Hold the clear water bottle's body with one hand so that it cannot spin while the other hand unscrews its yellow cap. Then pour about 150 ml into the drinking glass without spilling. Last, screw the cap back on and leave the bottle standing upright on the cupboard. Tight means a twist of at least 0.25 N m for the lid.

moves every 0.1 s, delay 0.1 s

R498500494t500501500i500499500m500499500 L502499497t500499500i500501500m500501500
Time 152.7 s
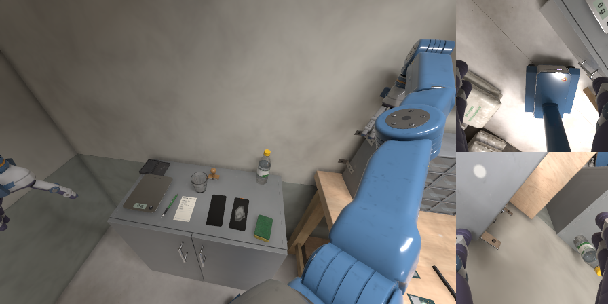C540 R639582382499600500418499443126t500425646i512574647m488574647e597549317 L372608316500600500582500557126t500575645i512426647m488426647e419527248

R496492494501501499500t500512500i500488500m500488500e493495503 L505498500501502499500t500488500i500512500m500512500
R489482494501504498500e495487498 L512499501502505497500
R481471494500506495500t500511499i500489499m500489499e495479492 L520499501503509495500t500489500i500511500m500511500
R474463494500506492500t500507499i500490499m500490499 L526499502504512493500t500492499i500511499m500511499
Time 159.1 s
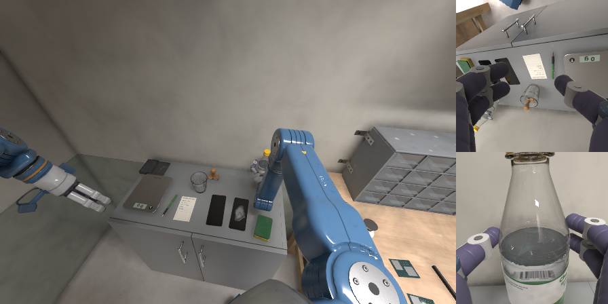C540 R551655411518500598598500482064t500460646i512541647m488541647e550574341 L408608322538592510417528548048t500533645i512468647m488468647e429522249

R507509516t500503500i500495500m500495500
R506507512t500504500i500495500m500495500
R504503507t500501500i500499500m500499500
Rt500508499i500494499m500494499
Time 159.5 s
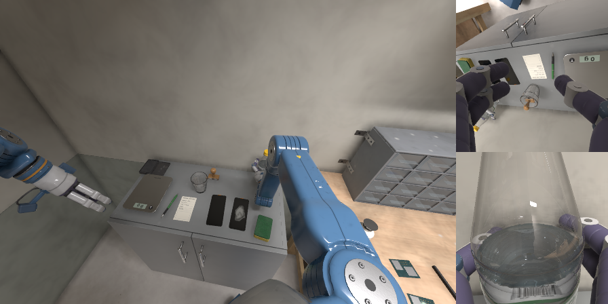C540 R553659417518500598598500482054t500463646i512535647m488535647e549579341 L408608322538592510417528548048t500533645i512468647m488468647e429522248

Rt500516497i500488498m500488498
Rt500519495i500485497m500485497
Rt500527490i500477494m500477494
Rt500504502i500495501m500495501
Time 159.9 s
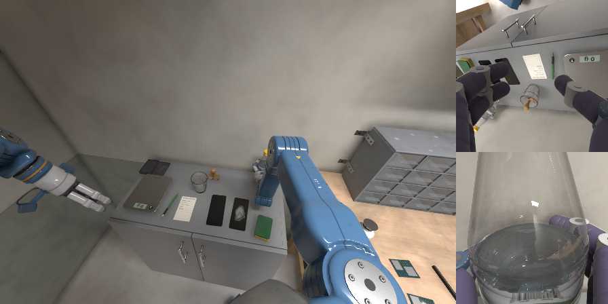C540 R553660418518500598598500482027t500479642i512523645m488523645e548580341 L408608322538592510417529548048t500533645i512468647m488468647e430522249

Rt500496503i500502502m500502502
Rt500501501i500499501m500499501
Rt500518491i500486495m500487495
Rt500528486i500477491m500477491
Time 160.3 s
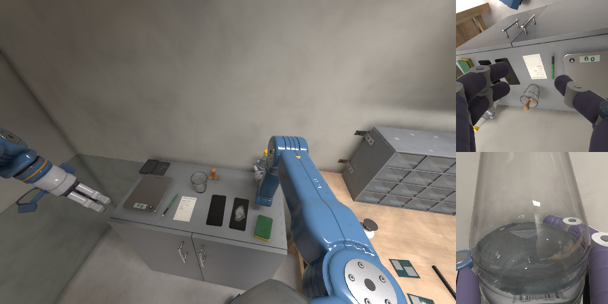C540 R553660418519500598598500481017t500484643i512518645m488518645e548579341 L408608322538592510417529548048t500533645i512468647m488468647e430522249

Rt500522489
Rt500518491i500486495m500487495
Rt500517492i500490498m500491498
hold
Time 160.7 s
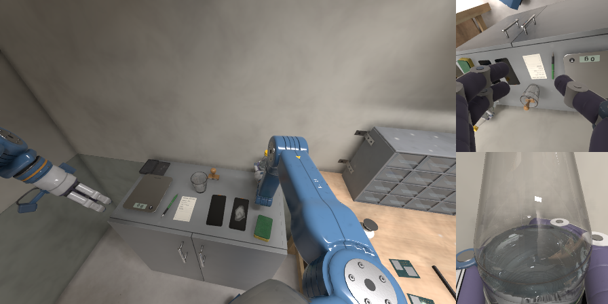C540 R553660418519500598598500481000t500495638i512505640m488505640e548579341 L408608322538592510417529548048t500533645i512468647m488468647e430522249

Rt500517491i500490497m500490498
Rt500518490i500488495m500489496
hold
hold
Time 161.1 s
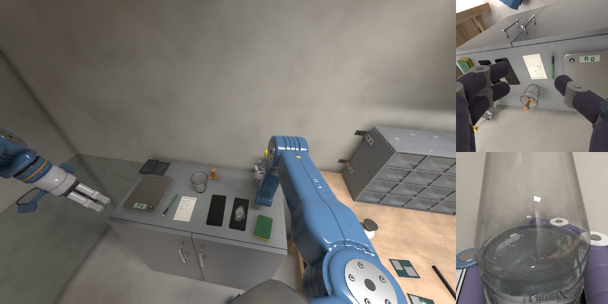C540 R553660418519500598598500481000t500495639i512505641m488505641e548579341 L408608322538592510417529548048t500533645i512468647m488468647e430522249

hold
R502498498
R501498498
hold
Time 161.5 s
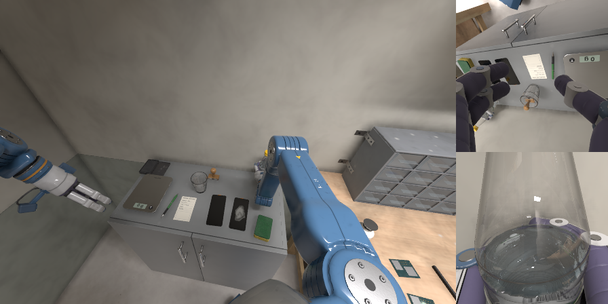C540 R553659418519500598598500481000t500496639i512505641m488505641e548579341 L408608322538592510417529548048t500533645i512468647m488468647e430522249

hold
hold
R502488498
R500479497500499499500
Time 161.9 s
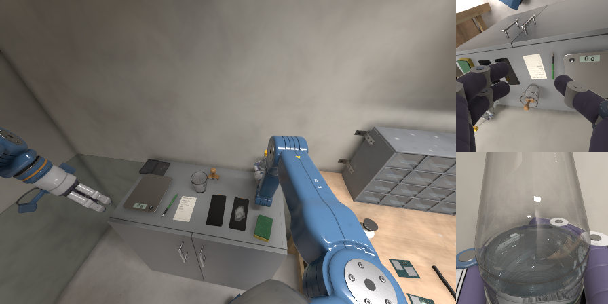C540 R553659418518500598598500482000t500496639i512505641m488505641e548579341 L408608322538592510417529548048t500533645i512468647m488468647e430522249

R492472491501496498500
R483470482501491498500
R473472476501486497500
R466475473500483496500
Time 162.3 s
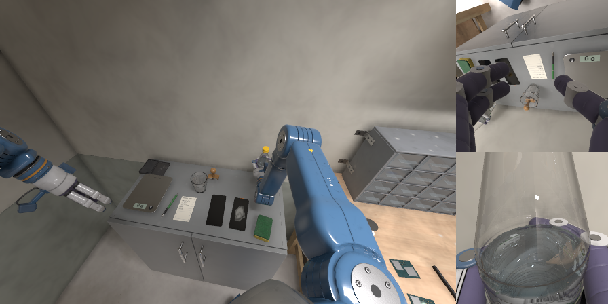C540 R547649413510499599599498490000t500496639i512505641m488505641e554571340 L408608322538592510417529548048t500533645i512468647m488468647e429522248

R462482472500481495500
R460487472500480496500t500518490i500489497m500489496
R459492473500480496500
R459495474499480496500
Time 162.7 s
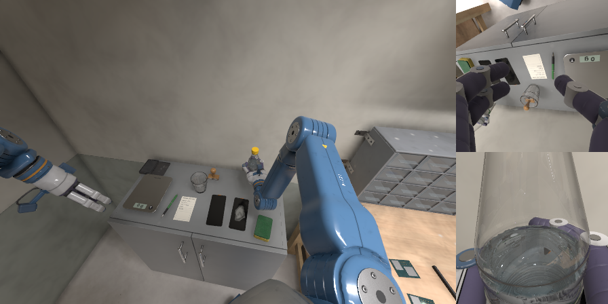C540 R530643403485499599599493515000t500496639i512505641m488505641e560565339 L408608322538592510417529548048t500533645i512468647m488468647e429522248

R458498473499479495500
R459500473499479495500
R459501474498479495500
R458502474498480496500
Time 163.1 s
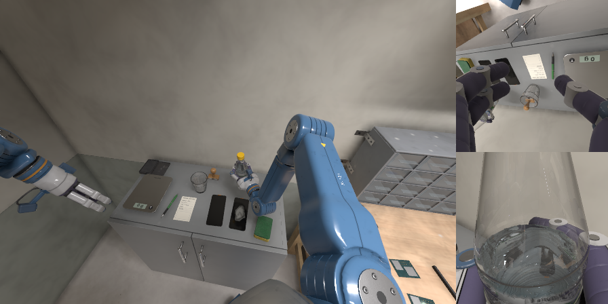C540 R512643393459502591590487541000t500496639i512505642m488505641e558563339 L408608322538592510417529548048t500533645i512468647m488468647e429522248

R458503473498480496500
R458504472497479495500
R459503473497480495500
R459503472497480495500
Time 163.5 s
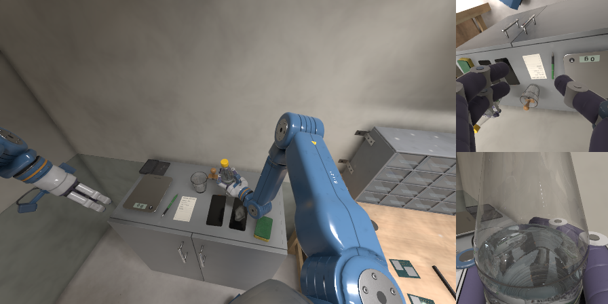C540 R493645382436507576575484565000t500496639i512505642m488505641e552562339 L408608322538592510417529548048t500533645i512468647m488468647e430522248

R460503472497480495500
R460503472497480495500
R459503472496480495500
R460503471496481494500
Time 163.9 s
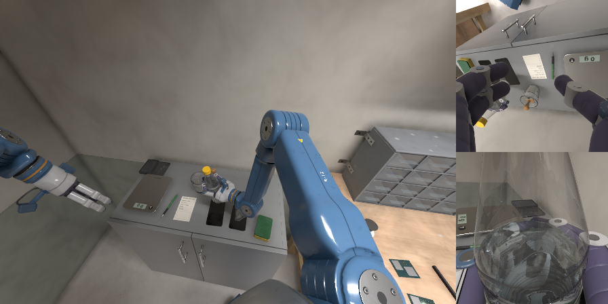C540 R475647371418514556553483583000t500496639i512505642m488505641e541559338 L408608322538592510417528548048t500533645i512468647m488468647e430522248

R461503470496481494500
R461502469496481495500
R461501470496481495500
R459501468496480494500
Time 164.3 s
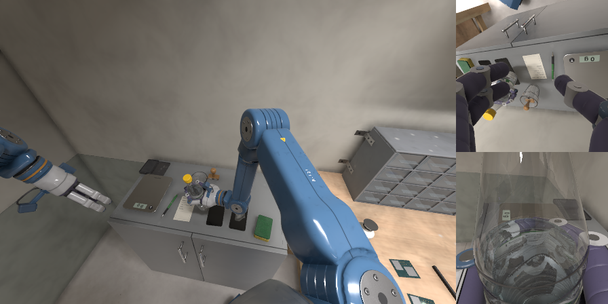C540 R458649359408522531529486595000t500496639i512505642m488505641e527555335 L408608322538592510417528548048t500533645i512468647m488468647e430522248

R460501468496481494500
R460501466495481494500
R459500465495482494500
R458499464495482494500
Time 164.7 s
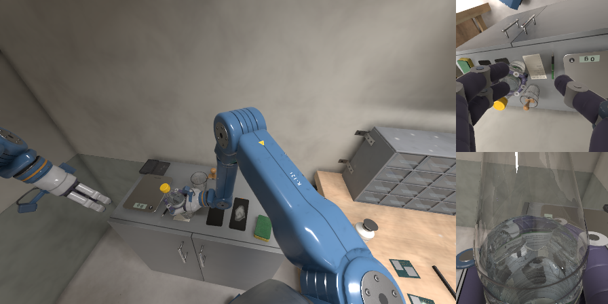C540 R441650346405531504501491600000t500496639i512505642m488505641e512552328 L408608322538592510417529548048t500533645i512468647m488468647e430522248

R459497463494482495500
R460495462494482495500
R463494464495484495500
R468492468496486496500
